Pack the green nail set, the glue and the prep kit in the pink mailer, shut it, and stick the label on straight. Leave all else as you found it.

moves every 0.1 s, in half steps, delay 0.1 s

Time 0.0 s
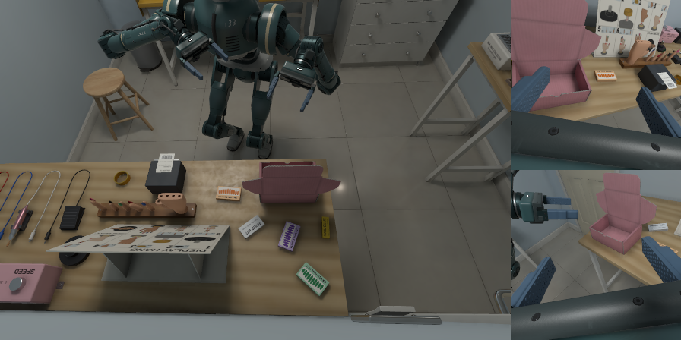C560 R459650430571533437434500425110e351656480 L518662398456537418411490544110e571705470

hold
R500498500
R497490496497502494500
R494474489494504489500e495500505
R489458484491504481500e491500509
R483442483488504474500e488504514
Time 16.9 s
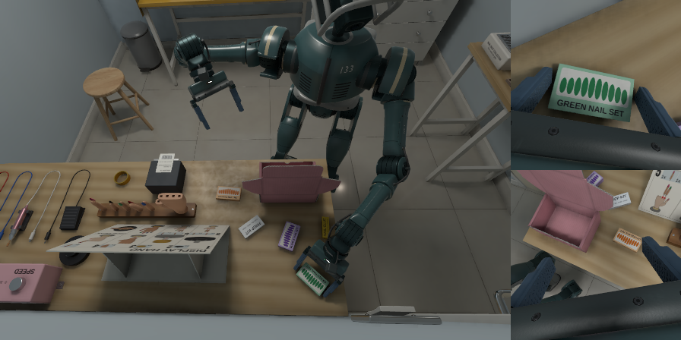C560 R470656378536577447417500444110e429659464 L535727268455574450426500567102e607696353

L500500500500500500497
hold
L500500500500500500497
hold
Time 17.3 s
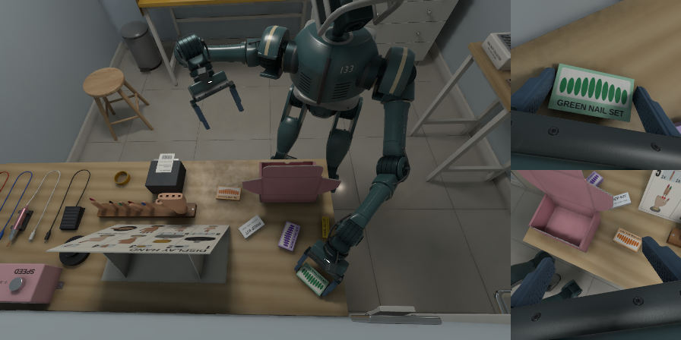C560 R470656378536577447417500444110e429659464 L535727268455574450426500567096e607696353

L500500500500500500497
hold
L500500500500500500497
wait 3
L500468500e498494498
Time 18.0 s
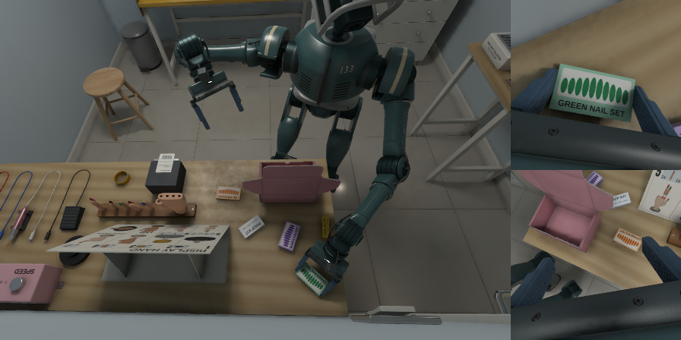C560 R470656378536577447417500444110e429659464 L535727268455574450426500567092e607696353

L502434500
L505406503500504500500
L509400507500506498500
L516396512500512498500
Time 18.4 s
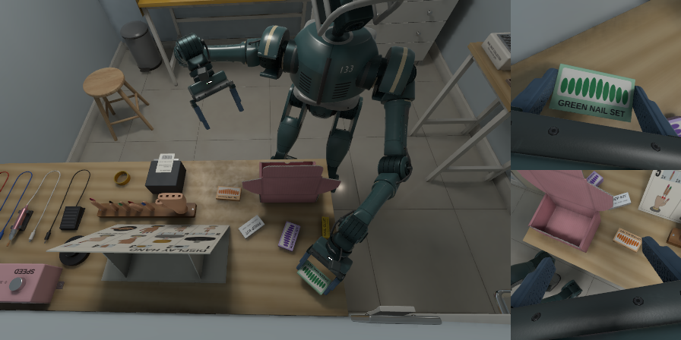C560 R470656378536577447417500444110e429659464 L535716269455574451426500568092e607693352

L525400518502518498500
L537408526502522500500
L548418535502524500500
L564440544502526498500e555494499
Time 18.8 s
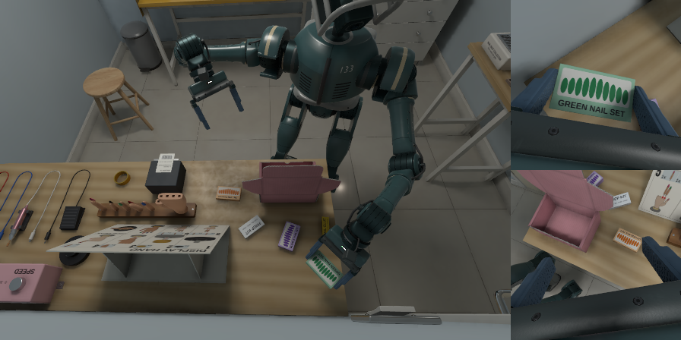C560 R470656378536577447417500444110e429659464 L540695273450575457435500576092e612685348

L577464552502526498500e568510509
L586486557502526498500e578520518
L590496558502524498500
L591502560502524498500
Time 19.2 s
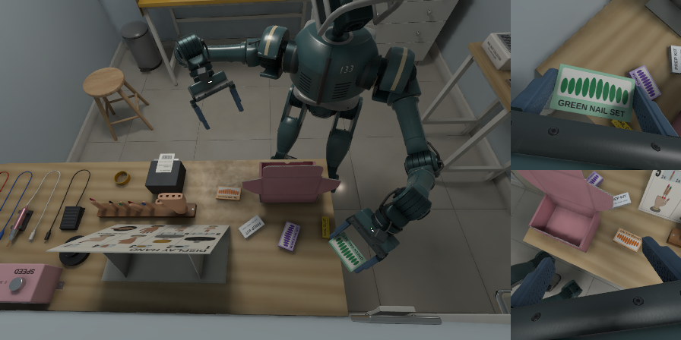C560 R470656378536577447417500444110e429659464 L555685283443575467450501587092e626685349

L591502560502524500500
L591502560502522500500
L589502559504522497500
L575502551504520497500
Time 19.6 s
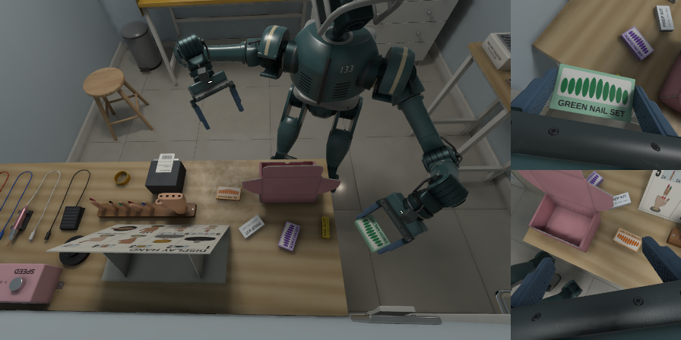C560 R470656378536577447417500444110e429659464 L574685296439576476465501594092e644688356

L559502539502516500500e543504527
L534502523
hold
hold
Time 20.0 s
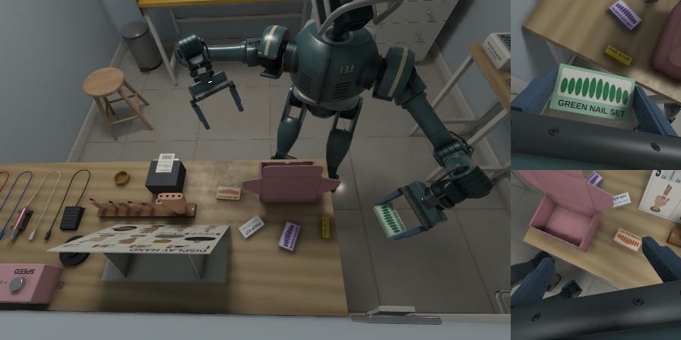C560 R470656378536577447417500444110e429659464 L586684304437576484475501597092e654689362

hold
hold
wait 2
B500497502
B500494505
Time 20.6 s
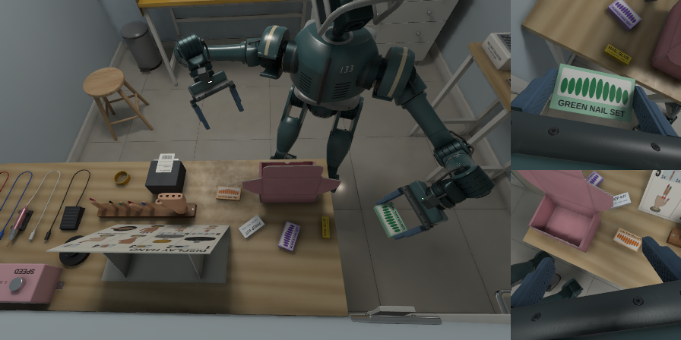C560 R470656378536577447417500444110e429659464 L586685304438576484475500597092e654689362

B500491508
L500500500 B499489510
B499486512
B500483514
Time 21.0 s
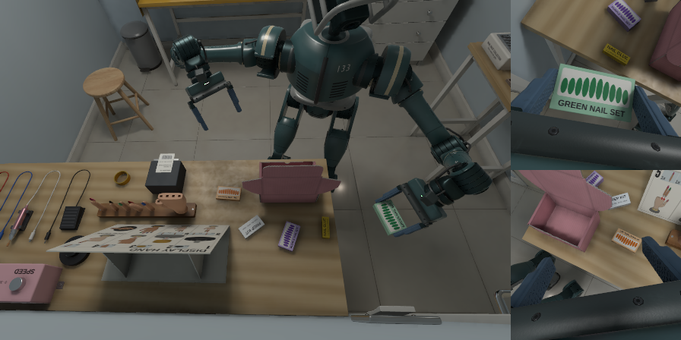C560 R469656377538577448419500442110e425659462 L586685306438576483473500596092e652689365

B500480516
B500477519
B499475521
B499472523
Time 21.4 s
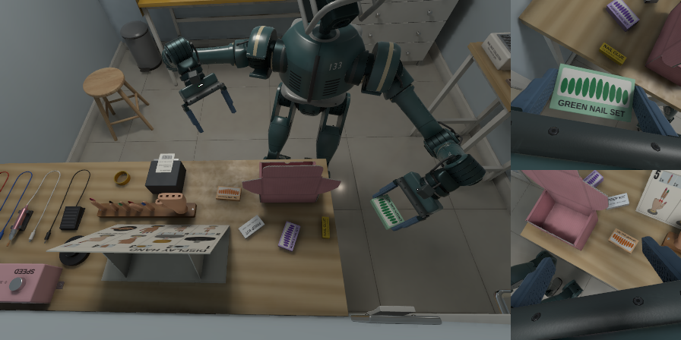C560 R464656376540577450422500438110e418659459 L586685311439576479468500595092e649689372

B499470525
B500468527
B500467528
B500465529
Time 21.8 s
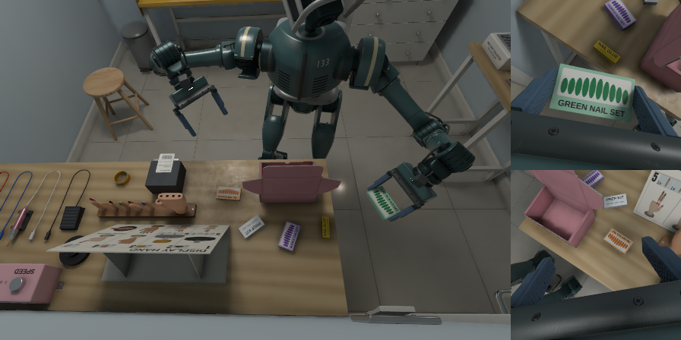C560 R458656373544577453427500432110e406659453 L584685318441576475461500592092e643689383

B499464530
B499462532
B500461533
B500460534
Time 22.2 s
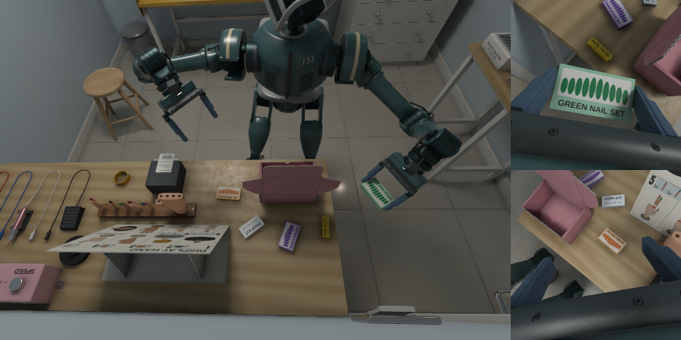C560 R452656370548577457433500426110e393659444 L582685326443576470453500588092e635689396

B500460533
B499459534
B499459534
B500459535
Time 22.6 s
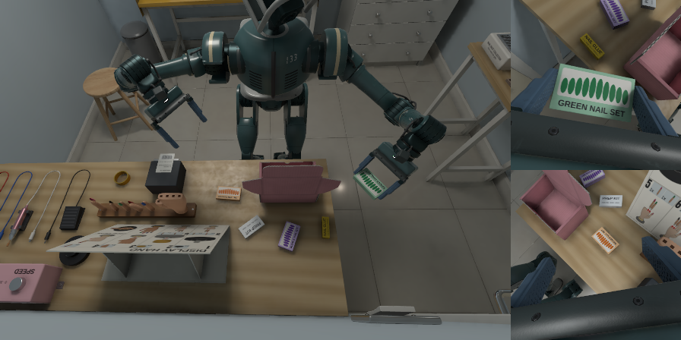C560 R445656365552577462441500419110e379659433 L579685334446576464444500583092e624689409

B500459534
B500459534
B499460533
B500461533
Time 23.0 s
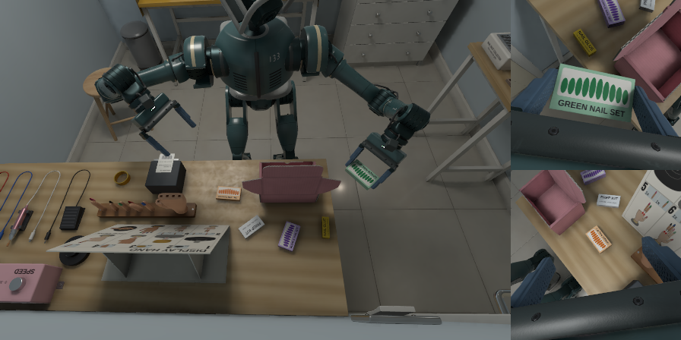C560 R438656359555577468449500414110e365659420 L574685342450576459436500577092e612689421

B500463532
B500464531
B499465529
B499466528
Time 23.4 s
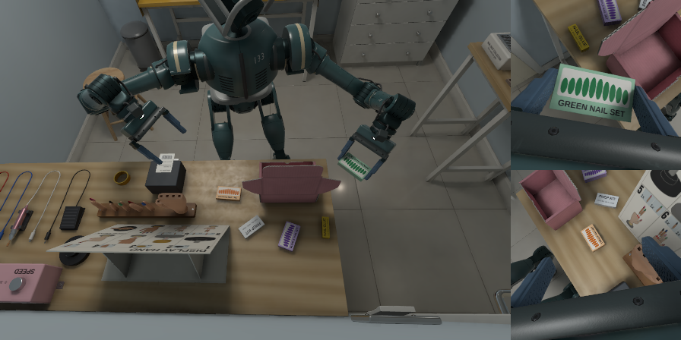C560 R433656353558577473458500409110e354659407 L570685349454576454429500571092e600689432

B499469526
B500471525
B500473523
B500475521
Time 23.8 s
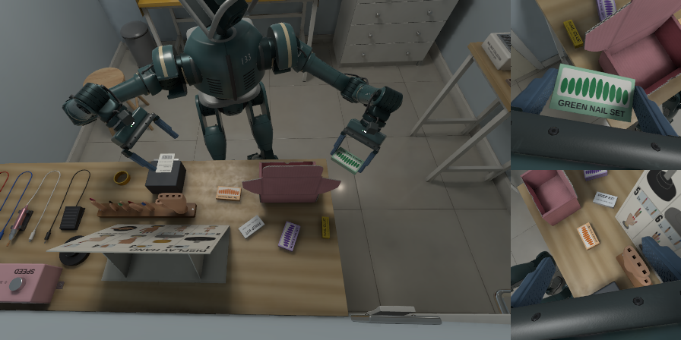C560 R428656348560577477465500406110e346659396 L566685354458576451424500565092e589689439

B499477518
B499480516
B499483514
B500486512
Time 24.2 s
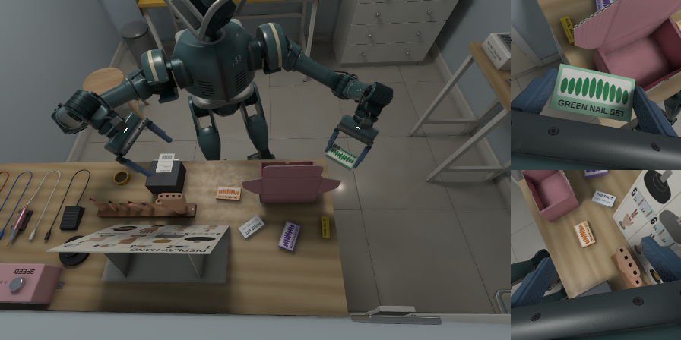C560 R425656345561577481469500405110e340659387 L562685358461576449421500561092e581689444

B500489510
B500491508
B500494505
hold
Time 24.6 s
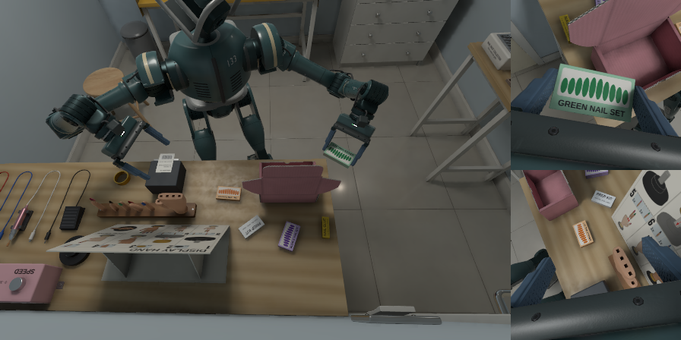C560 R424656343562577482472500404110e338659382 L561685359462576448419500559092e576689447

hold
hold
hold
hold
R524514488499492504496 L501502506
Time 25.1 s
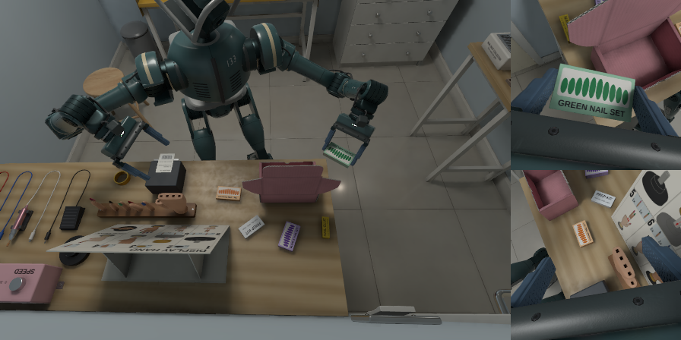C560 R424656342562577482472500404110e338659382 L561685359462576448419500559092e576689447

R551528476499482508489 L500504510498500502500
R571540466500476512500 L500506514
R579544463498472512494 L501506518496502503500
R583546460496472513500 L499504520496502503500
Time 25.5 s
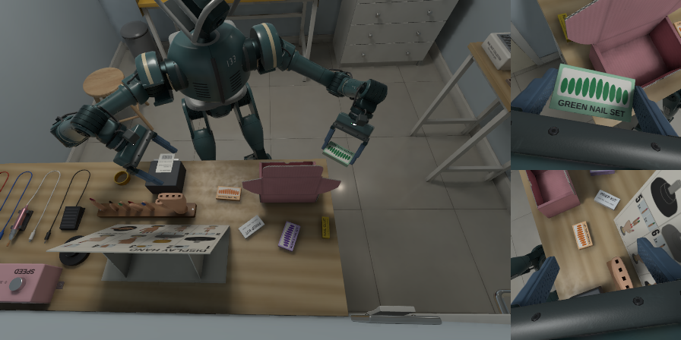C560 R433661338559580489483499402099e346660373 L561685361461576447419500559092e576690449

R583548460496472513494 L500508522496502503500
R583546460498472512500 L500508524496502503500
R581546461498470512494 L501508528495502505500
R580546459496470513500 L501508528495502505500
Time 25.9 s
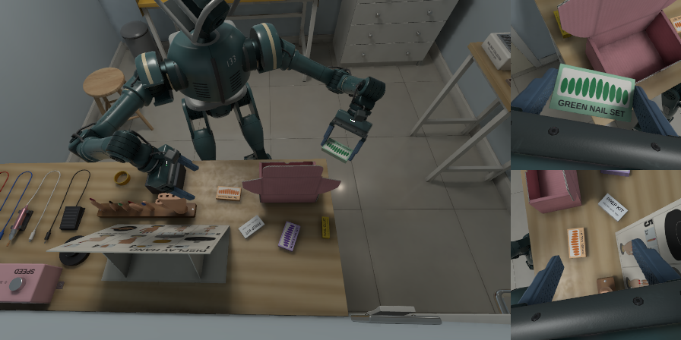C560 R450671330553585499504496400087e364662361 L561687366459574446420500560092e577691456

R580546459496472513494 L501508528497502505500
R580546459496472513500 L498508527497502505500
R579550461496472513495 L498508525496502503500
R571560464496470515500 L500508522496502503500
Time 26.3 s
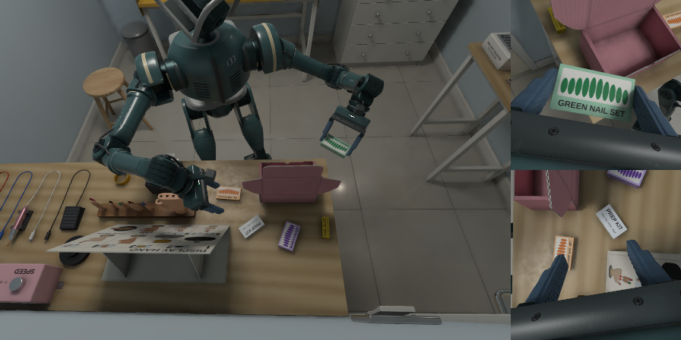C560 R467681321544590508526496404075e385662354 L561688372456570444421500561092e577693464

R564570467496470515500 L499506520496502503500
R552582471496470513500 L499506518
R539590477496472513497 L501504516498500502500
R528582483498476511500 L500502512498500502500
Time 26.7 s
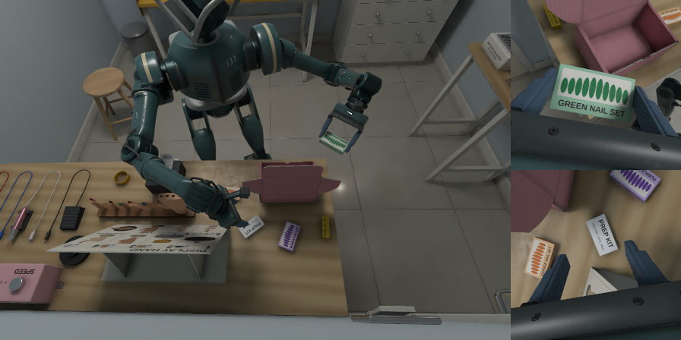C560 R481695314532594515547498412070e408662353 L560690376455568443421500562092e576694469

R520564487497482509500 L500502510
R511534492499490504500
L500500502
hold
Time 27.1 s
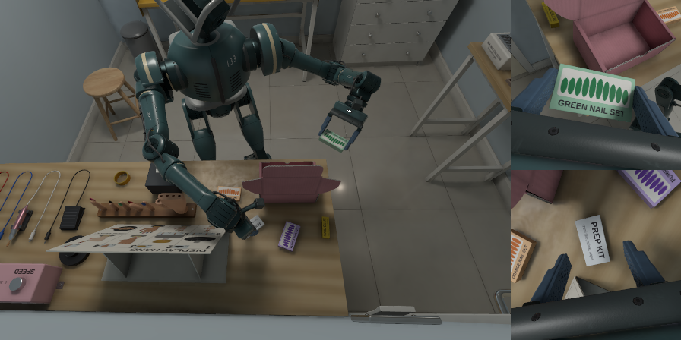C560 R485709312523596518559501419067e421664356 L560690378454567442421500562092e576695472

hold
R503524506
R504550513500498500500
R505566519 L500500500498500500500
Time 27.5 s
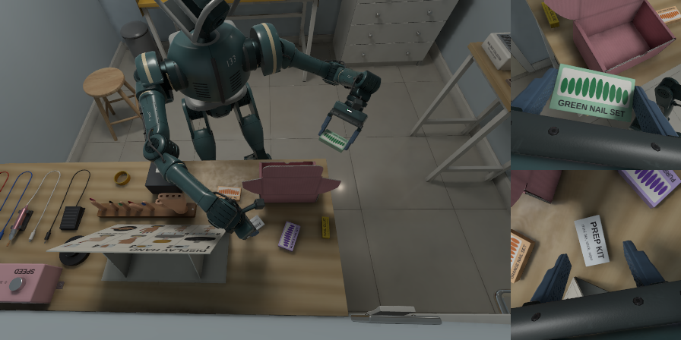C560 R485710312524596517559500419067e420664356 L560690378454567442421500562092e576695472

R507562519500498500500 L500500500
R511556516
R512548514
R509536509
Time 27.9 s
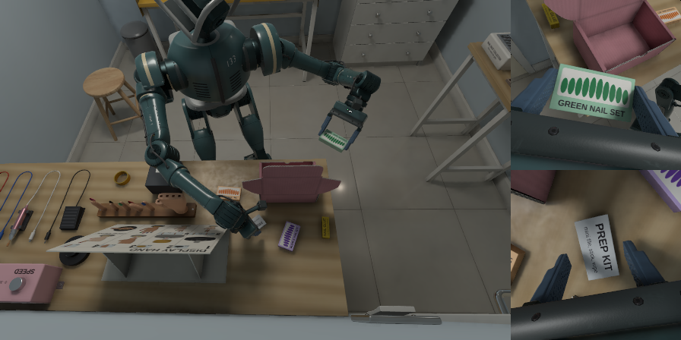C560 R487723316523596518560501420067e419672356 L560690378454567441422500562092e575695472

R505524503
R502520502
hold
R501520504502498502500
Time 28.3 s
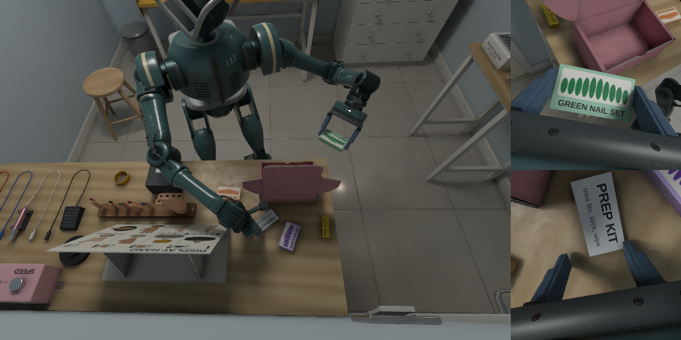C560 R488726317524596517560499420066e419674357 L560690378454567441422501562092e575695472

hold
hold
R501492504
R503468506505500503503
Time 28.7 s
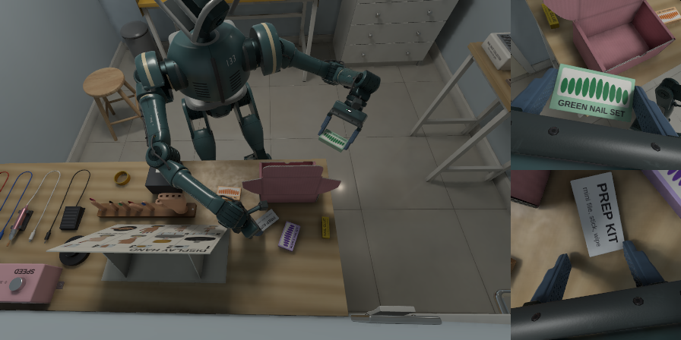C560 R488727316525595516560498420066e418674357 L560690378454567441422501562092e575695472

R515460508507502495500
R528470510510506488504
R536492510514508484500
R538502512513510482500
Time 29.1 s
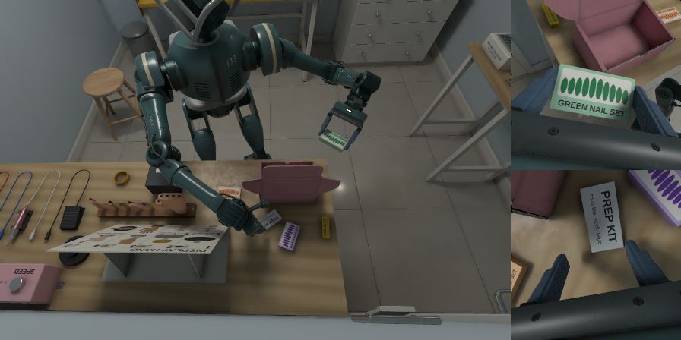C560 R491721318528594520559500419071e420672357 L560690378454567441421500562092e575695472

R530518509510508486500
R519532505507504491500
R511538502503502495500
R504534501
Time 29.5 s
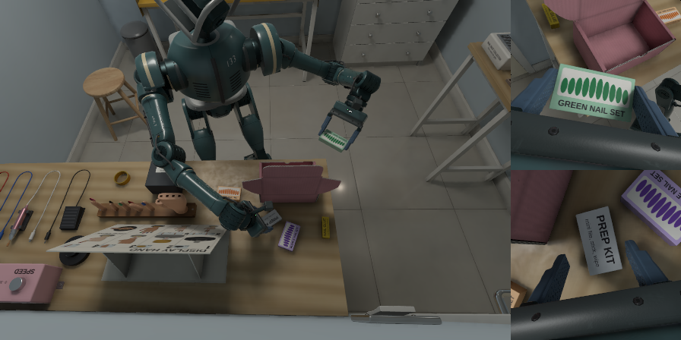C560 R498724320539589525554500416071e423675358 L560690378454567441421500562092e575695472

R500518500
hold
hold
R498504500500500500497
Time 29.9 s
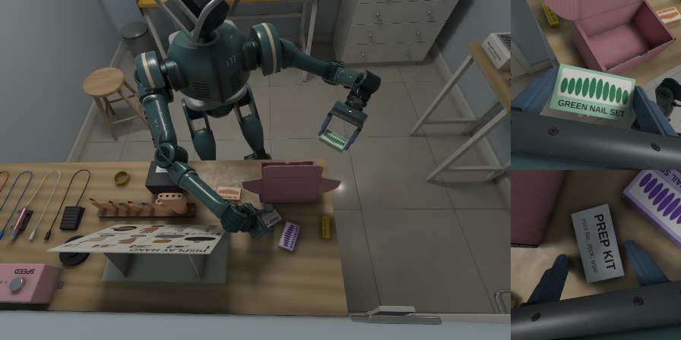C560 R498728320540588525554500416071e423677359 L560690378454567441421500562092e575695472

hold
R500504500500500500497
hold
R500504498500500500497
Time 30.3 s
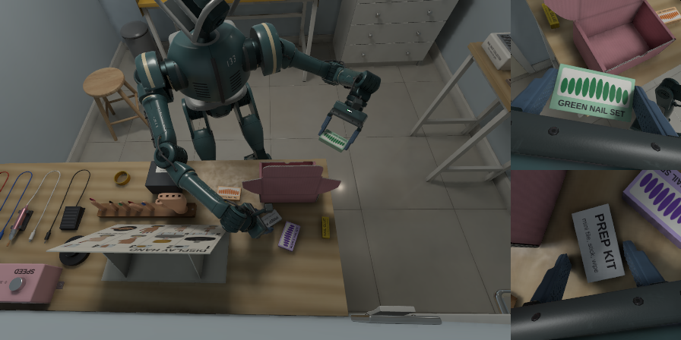C560 R498728320540588525554500416067e423677359 L560690378454567441421500562092e575695472

hold
R500504500500500502497
hold
R500504500500500500497
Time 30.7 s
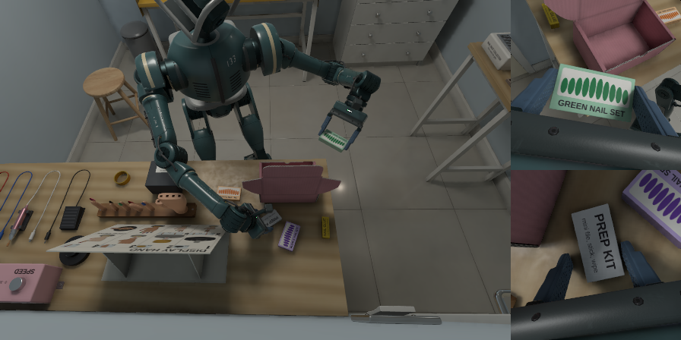C560 R498728320540588526554500416061e423677359 L560690378454567441421500562092e575695472

R500504500500500500500
R498504500500500500497
hold
R500504500500500500497
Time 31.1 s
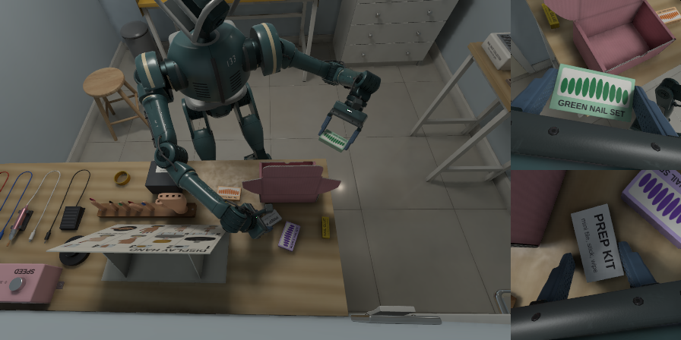C560 R498728320540588525554500416056e423677359 L560690378454567441421500562092e575695472

hold
R500504500500500502497
hold
R500504500500500500497
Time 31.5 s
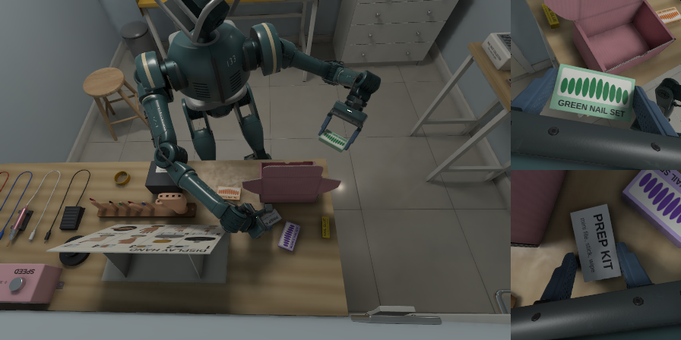C560 R498728320540588526554500416050e423677359 L560690378454567441421500562092e575695472

hold
R498504502500500500497
hold
R500504500500500502497
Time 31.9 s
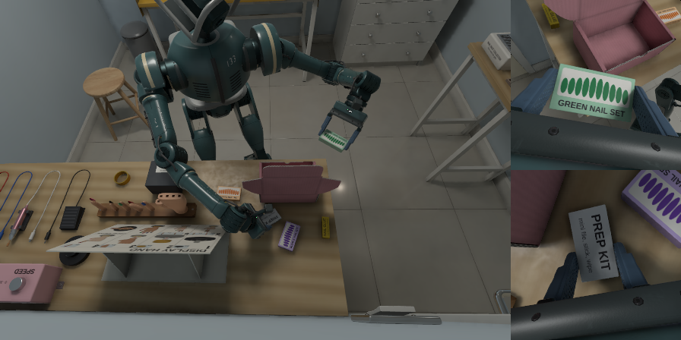C560 R498728320540588525554500416045e423677359 L560690378454567441421500562092e575695472

hold
hold
hold
R500474500
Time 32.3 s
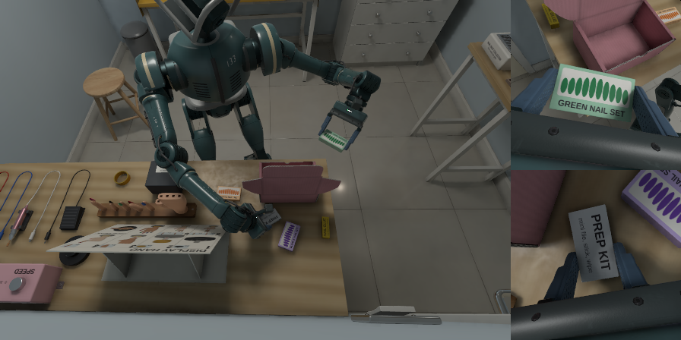C560 R498728320540588526554500416045e423677359 L560690378454567441421500562092e575695472

R500446500
R500430500
R496436501 L498500498502500500500
R482442499500504500500 L482508489508492499500
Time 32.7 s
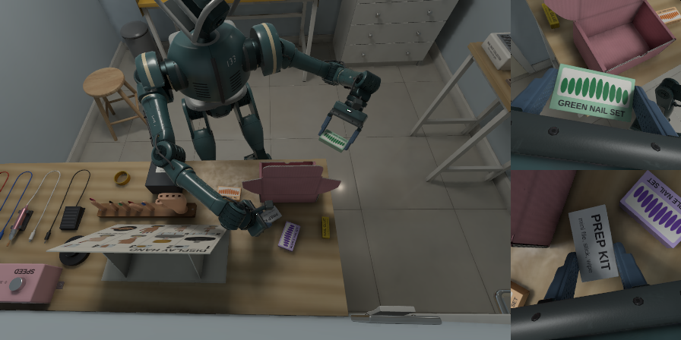C560 R498719320539588525554500416045e422673358 L560690378454567441421500562092e575695472

R463446498500510498500 L464514479513484496500
R445442497500514498500 L450518470519476491500
R433436499500516498500 L444520465523472490500
R428438506502516498500 L442522465525472492500e496500426
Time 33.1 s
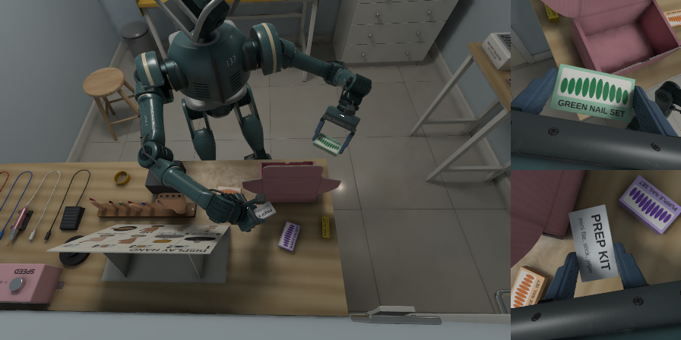C560 R491707320541588523549500413045e411670354 L554693374462574444416497554092e577693468

R423444514503518495500 L440522465525472492500
R419454523505518493500 L440520465523472492500
R418462530505518491500 L440520465523472490500
R421468537505520491500 L440520467523472490500
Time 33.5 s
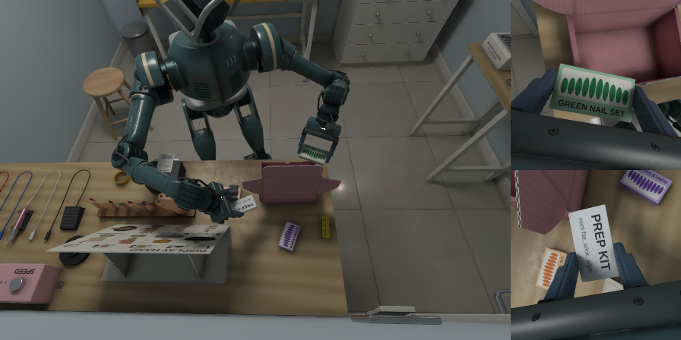C560 R475696322547587518537499407045e391669354 L542698367477585452406495535092e575694451

R426470546504520489500 L440520467523472490500e471482407
R441476562504520485500 L440520467523472492500e476464415
R460484577503520483500 L442524469523472492500e475458421
R486492589505518483500 L451542472521476493500e476466437
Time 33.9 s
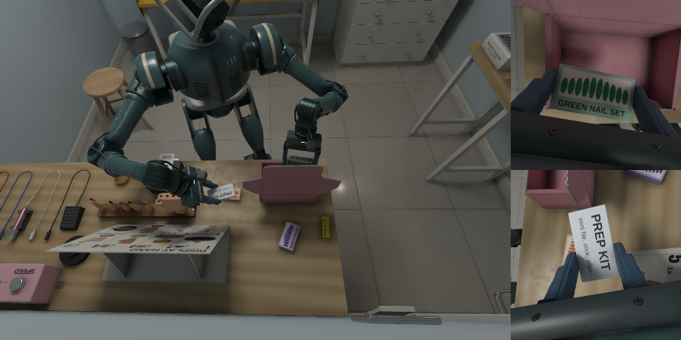C560 R460689332556582512522499403045e369672360 L529702359492593465401497514092e569690432

R511498591505518483500 L462562478515482493500e481480460
R538504585503516483500 L479576485508490499500e488504488
R559508574501514484500 L491576491
R573512563502512486500 L498564498500500502500
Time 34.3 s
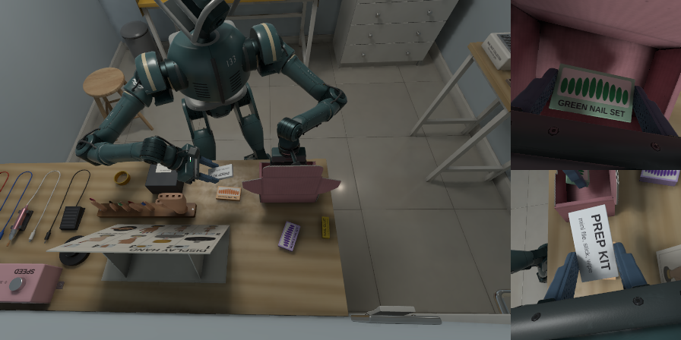C560 R461689350567574505509500400045e357674366 L521714354500597476400500500092e565686423

R578512554502510489500 L500548502500500500500
R568510544501508492500 L501534506
R552508534501506492500 L499526508500500500512
R530504520 L499514506
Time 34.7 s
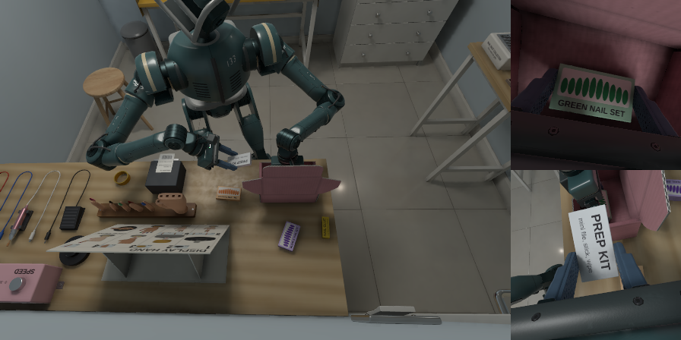C560 R476691362573569501501500400045e366679363 L521725355500597476400500500092e564691425

L500510502
hold
hold
hold
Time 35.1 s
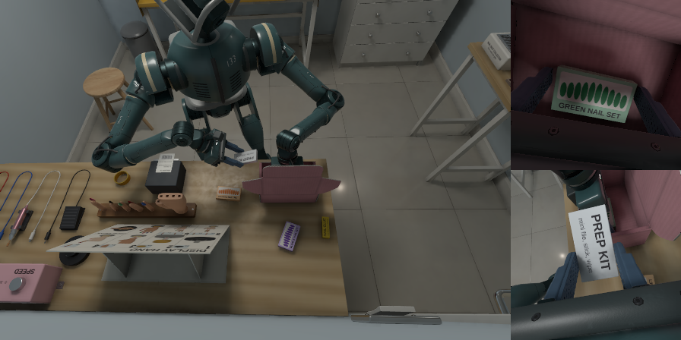C560 R480691365574567500500500400045e368680362 L520727355500597476400500500104e564692426

L500476500
L500450500
L500430500
L500424500
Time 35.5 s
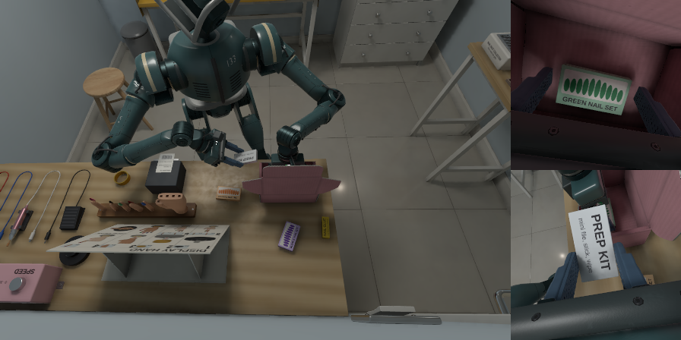C560 R480691365574567500500500400045e368680362 L520720355500597476400500500104e565690425

L502432500e505460483
R504502499 L504446501e510454488
R528510496500500510500 L521452505e518452501
R554520493499500518500 L538452510e529448518
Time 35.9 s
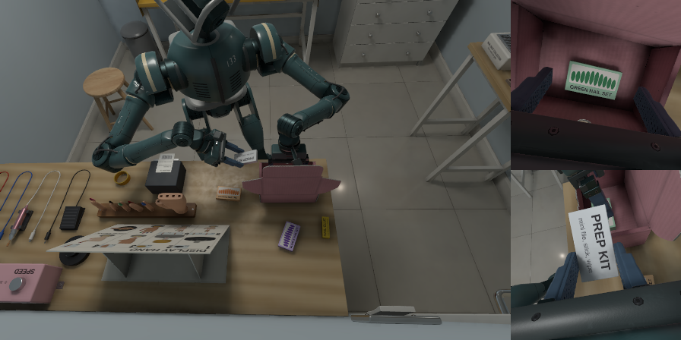C560 R480692364574567500499500400045e369680362 L521707356500597476400500500104e566682422

R578528491500502526500 L555446515500502500500e533452529
R586534490501502528500 L563438516500504500500
R591534489501500530500 L571436513496510503500
R591534489501500530500 L575442510494516503497
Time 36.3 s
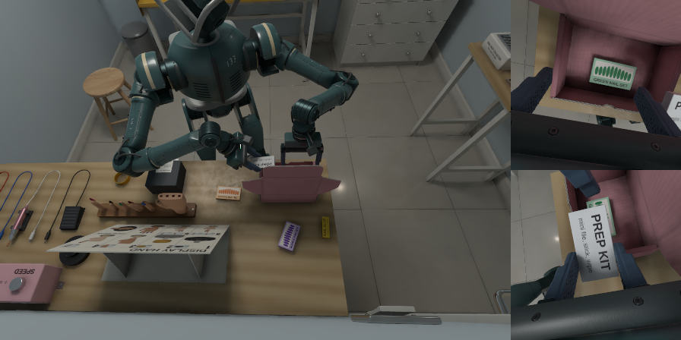C560 R497698362560580500499500400045e389678355 L533695358499597475400500502104e572672427

R589536490499500531500 L582460509492518503500
R582542491499500529500 L588478506492518503500
R561554490500500522500 L594492507493520505500
R539564490500502514500 L595496509495520505497
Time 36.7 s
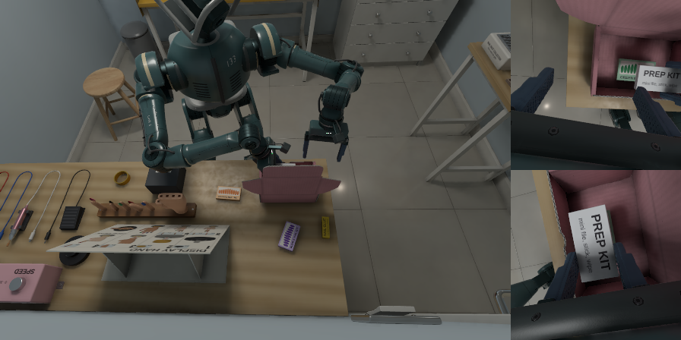C560 R515706360541591500500500400045e416672356 L550687360493595470401497515101e578669437

R517570491 L592496507492520503500
R505568493 L590496506492520503500
R499552496 L578498508494516503500
R498534498500500500512 L560498507494512503500
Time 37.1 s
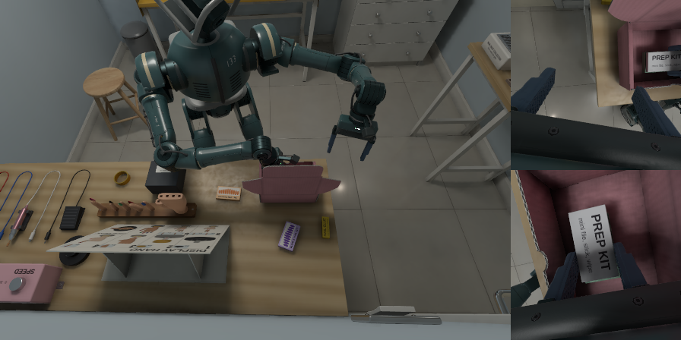C560 R518721359537593500499500400045e423677359 L570686362485593467405495530098e581668447

R498516500500500500500 L531498503
R500506500 L510500500
hold
hold
hold
